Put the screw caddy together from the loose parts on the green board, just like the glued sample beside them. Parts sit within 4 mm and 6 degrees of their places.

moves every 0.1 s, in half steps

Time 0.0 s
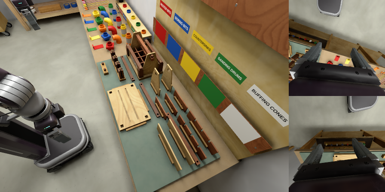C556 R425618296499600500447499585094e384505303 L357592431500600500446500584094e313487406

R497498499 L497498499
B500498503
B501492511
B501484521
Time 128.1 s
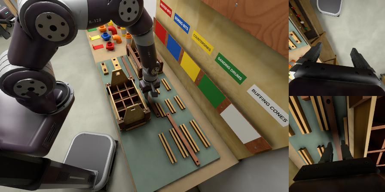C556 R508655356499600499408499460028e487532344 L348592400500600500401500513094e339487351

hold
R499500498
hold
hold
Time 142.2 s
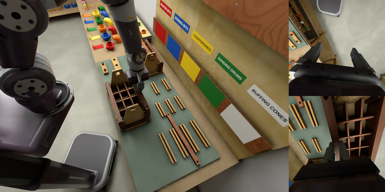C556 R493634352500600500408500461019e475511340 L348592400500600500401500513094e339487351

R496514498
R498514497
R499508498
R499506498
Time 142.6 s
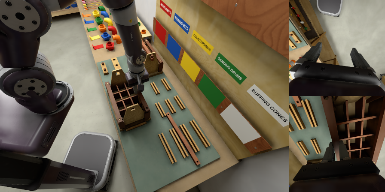C556 R493637352500600500408500461019e476513341 L348592400500600500401500513094e339487351

R497506499
R497508499
R499508498
R499508498
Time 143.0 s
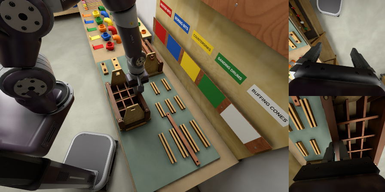C556 R493639352500600500408500461019e477515341 L348592400500600500401500513094e339487351

R499506498
hold
hold
hold
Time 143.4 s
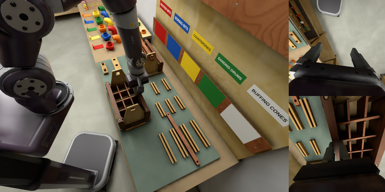C556 R493640352500600500408500461019e477515342 L348592400500600500401500513094e339487351

R496502498498500501513
hold
R499500498
hold
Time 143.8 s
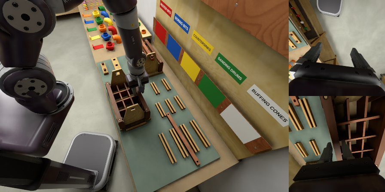C556 R493640352499600499408499461032e477516342 L348592400500600500401500513094e339487351

R499494498
R498476497
R502458492
R515458479
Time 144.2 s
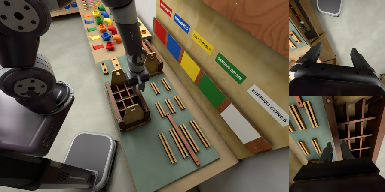C556 R494635351500600500408499461032e476512340 L348592400500600500401500513094e339487351

R528470462
R545488440
R559502424
R567510417500498500500
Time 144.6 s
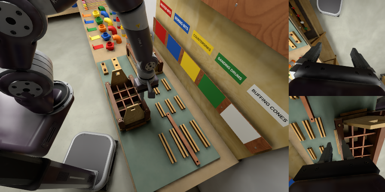C556 R504633338499600500408499461032e480510331 L348592400500600500401500513094e339487351

R568510412
R568512412
R567516414
R566520415
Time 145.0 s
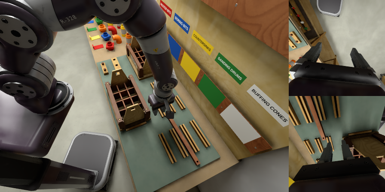C556 R519636320498600501408499460032e488516318 L348592400500600500401500513094e339487351

R567522414498498497500
R567524414
R567522414
R567522414
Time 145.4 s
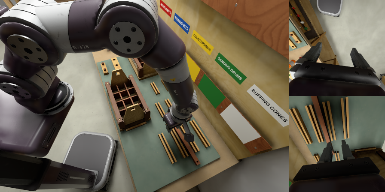C556 R534641302499600501409499459032e495524306 L348592400500600500401500513094e339487351

R567524414
R566524415
R566524415499498498500
R568524416
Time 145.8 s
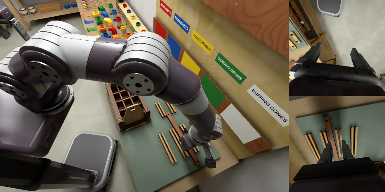C556 R548647284499600501409499459032e501538295 L348592400500600500401500513094e339487351

R566524420499500498503
R554528432
R539530448
R523526472
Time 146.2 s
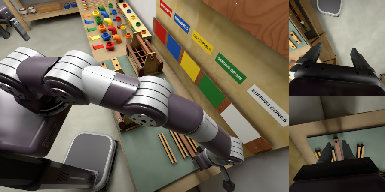C556 R559653271499600501409499459035e503556287 L348592400500600500401500513094e339487351

R508516490
R500508500497498499500
hold
hold
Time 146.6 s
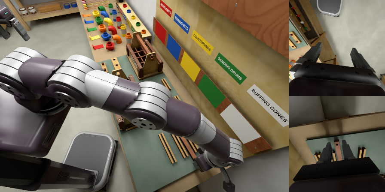C556 R559655271499600500409499458035e504560287 L348592400500600500401500513094e339487351

hold
hold
R498510501
R497522502
R497530502
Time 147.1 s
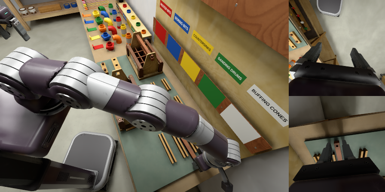C556 R559658271499600500409499458035e504563287 L348592400500600500401500513094e339487351

R498530501
R498522501
R497510499
hold
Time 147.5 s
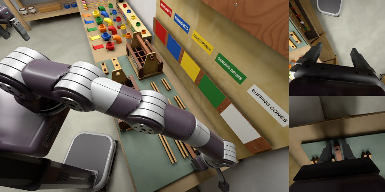C556 R559662271499600500409499458035e503568287 L348592400500600500401500513094e339487351

hold
R498498501502500499473
hold
hold
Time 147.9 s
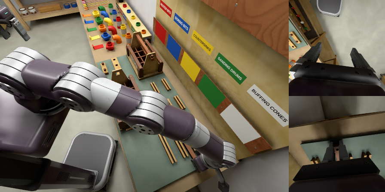C556 R559662271499600501409500458017e503568287 L348592400500600500401500513094e339487351

hold
R498494501
R498476501
R496456500
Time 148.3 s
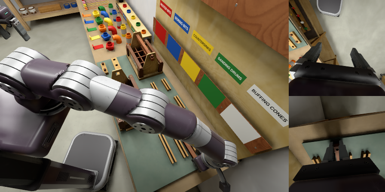C556 R560659271500600500409500458017e503566287 L348592400500600500401500513094e339487351

R486434497
R473422491
R452424483
R433430475501502502500
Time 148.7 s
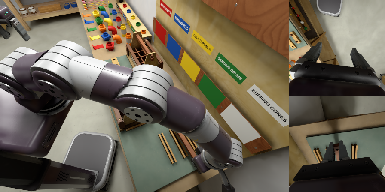C556 R553645268500600500409500458017e502547286 L348592400500600500401500513094e339487351

R422434472
R420436472499502503500
R416442469499502503500
R413448469
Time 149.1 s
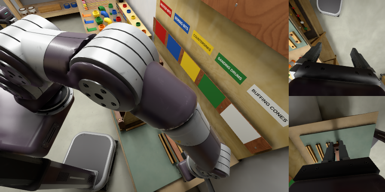C556 R536632262500600500409500459017e492527282 L348592400500600500401500513094e339487351

R412452467501502502500
R415458468501504502500
R425470473
R440482478
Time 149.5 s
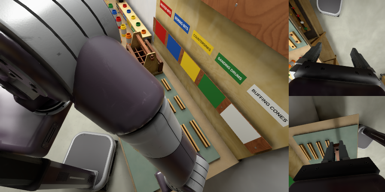C556 R519625256500600500408501461017e482515279 L348592400500600500401500513094e339487351

R461496486
R481506493
R492508498
R496506500
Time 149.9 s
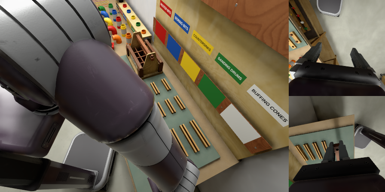C556 R516626254500600500408500461017e480514277 L348592400500600500401500513094e339487351

hold
hold
hold
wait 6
R499496503
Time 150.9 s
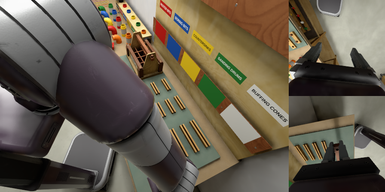C556 R516626254500600500408500461017e480514277 L348592400500600500401500513094e339487351

hold
hold
hold
R497498507
R497498514
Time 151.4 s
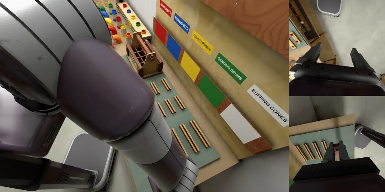C556 R516626255500600500408500461017e480514277 L348592400500600500401500513094e339487351

R495498515
R495498510503498501500
R495496508
R496496505
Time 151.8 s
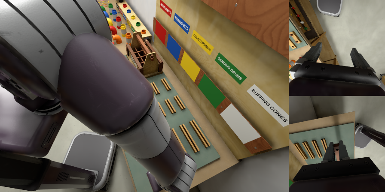C556 R515626257500600501408500460017e480513278 L348592400500600500401500513094e339487351

R496498505
R496500505
R496500505
R499500505
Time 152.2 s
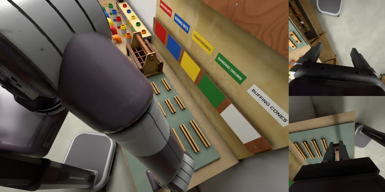C556 R515626258500600501408500460017e479513279 L348592400500600500401500513094e339487351

R498496504
R496494505
R492496510
R491498512
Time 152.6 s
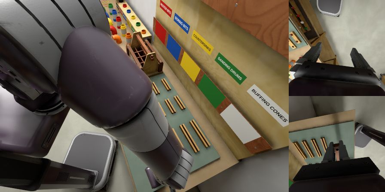C556 R514626260500600501408500460017e479512279 L348592400500600500401500513094e339487351

R495498510
hold
hold
hold
hold
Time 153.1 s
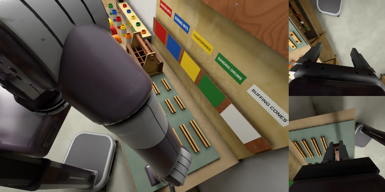C556 R514626261500600501408500460017e479512280 L348592400500600500401500513094e339487351

R490498518
R480498540
R473498559
R468496571
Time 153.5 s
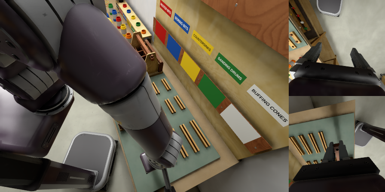C556 R510626270500600501408500461017e478510284 L348592400500600500401500513094e339487351

R466498575
R467498576
R467498576
R464498576
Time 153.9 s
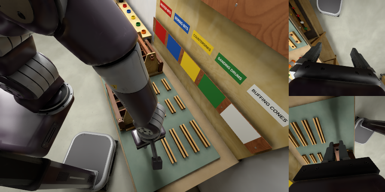C556 R503626286500600500408500460017e476506293 L348592400500600500401500513094e339487351

R464498576
R465498577
R469496573
R471498564
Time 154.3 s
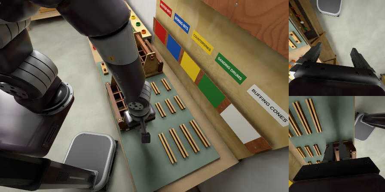C556 R496626301500600500408500460017e474503303 L348592400500600500401500513094e339487351

R479498546
R488498526
R495498510
R496498505
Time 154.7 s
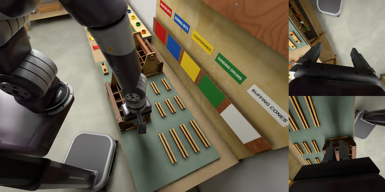C556 R494626306499600501408500460017e473502307 L348592400500600500401500513094e339487351

hold
hold
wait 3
R495498503500502500500
R493498507
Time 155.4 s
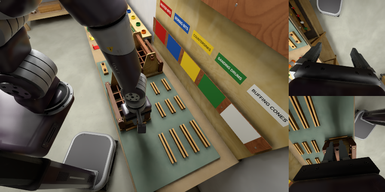C556 R494626307499600501408500461017e473502307 L348592400500600500401500513094e339487351

R494498509
R495498508
R495496508
R496496505
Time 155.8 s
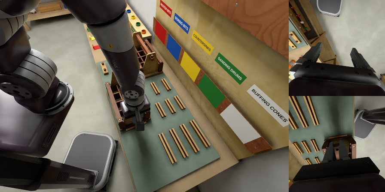C556 R493626309499600500408500461017e473502309 L348592400500600500401500513094e339487351

R495498503
R495500503
R498500504
R498498504
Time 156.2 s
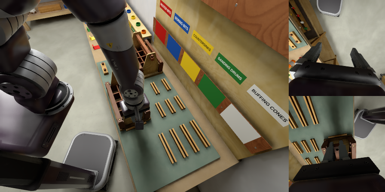C556 R493626309499600500408500461017e473502309 L348592400500600500401500513094e339487351

R498496504
R498496504
R495498508
R493498511
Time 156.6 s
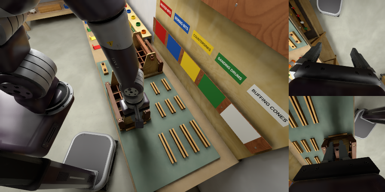C556 R492626311499600500408500461017e473502310 L348592400500600500401500513094e339487351

R494498509
hold
hold
R497498499
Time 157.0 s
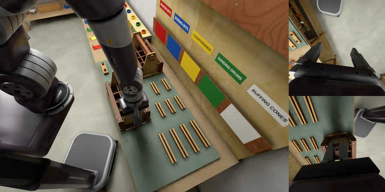C556 R492626312499600500408500461017e472502311 L348592400500600500401500513094e339487351

R497498502
R492498514
R487498524
R490498518
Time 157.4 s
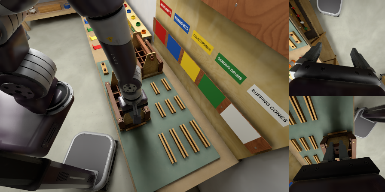C556 R490626314500600500408500461017e472501313 L348592400500600500401500513094e339487351

hold
hold
hold
hold
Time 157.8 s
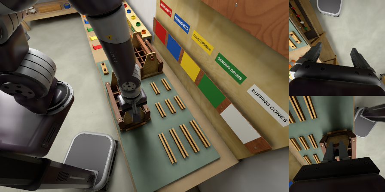C556 R490626315499600500408500461017e472501313 L348592400500600500401500513094e339487351

R497500499500500500515
hold
hold
R500498500
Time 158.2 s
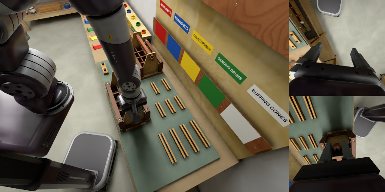C556 R490626315499600500408499461032e472502313 L348592400500600500401500513094e339487351

R500494500
R497474499
R496452500
R493438507
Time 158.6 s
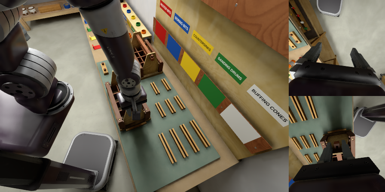C556 R490621315499600500408500461032e468498313 L348592400500600500401500513094e339487351

R486438520
R473458544
R460484569
R450498587
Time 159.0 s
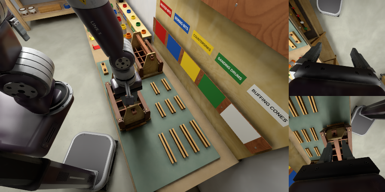C556 R485612324500600500408500461032e458491317 L348592400500600500401500513094e339487351

R443504595
R441506599
R441506599501500502503
R439504600
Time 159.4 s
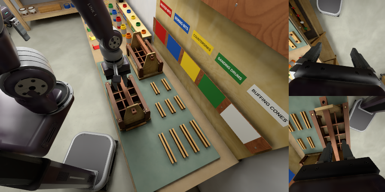C556 R473614345500600498408500461035e452492329 L348592400500600500401500513094e339487351

R438504601
R438506601
R439508600
R443520591
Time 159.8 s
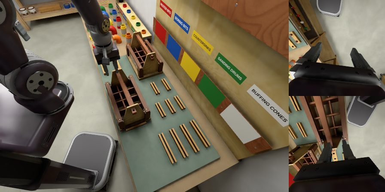C556 R461615366500600498408500461035e446494341 L348592400500600500401500513094e339487351

R448534583
R451550581504502502500
R453564580
R452570579
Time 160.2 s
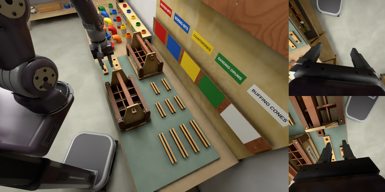C556 R451625384500600499407499462035e443504357 L348592400500600500401500513094e339487351

R451570577503500501503
R451568577
R454568575
R462564561
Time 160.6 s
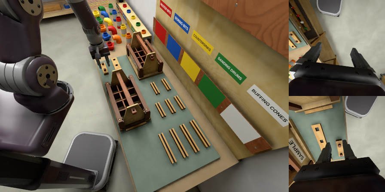C556 R441640400500600499407500462038e437519372 L348592400500600500401500513094e339487351

R473558544
R486540523
R494522509
R498508501
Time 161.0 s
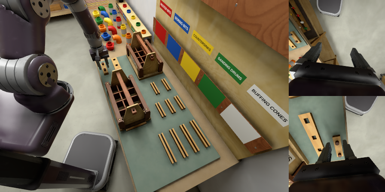C556 R438649407500600499407500462038e435528377 L348592400500600500401500513094e339487351

hold
hold
hold
hold
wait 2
